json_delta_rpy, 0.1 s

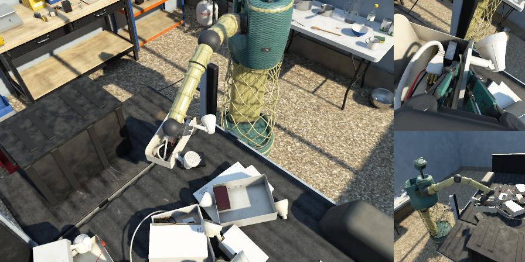R 783 -522 341, -58 31 -75, 45 89 2, 15. Camera 1872 -491 1597, -65 1 -76, 3 100 -1

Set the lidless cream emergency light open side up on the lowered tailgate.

{"arm": {"position": {"x": -17.4, "y": -13.5, "z": -3.0}, "rotation": {"roll": -0.1, "pitch": -0.1, "yaw": 4.0}, "grip": 0.00}}
